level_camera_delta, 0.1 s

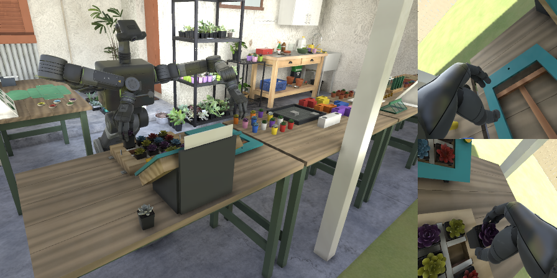R -343 484 1084, 0 100 -1, -13 -1 -99, 51, tips 15 13 124, 24 79 125, 6 79 125, -10 42 56, -22 42 51. L 159 464 1340, 0 100 0, -61 0 79, 57, tips 15 -11 124, 23 -83 125, 6 -82 125, -10 -40 66, -21 -39 60. Base. Camera 627, 1 41 91, 100 -3 0

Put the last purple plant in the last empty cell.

R512517534501500500485t500512499i499494499m500493499r500500501l500500500 L500500500500500500501t500500500i500500500m500500500r500500499l500500500 B500500500
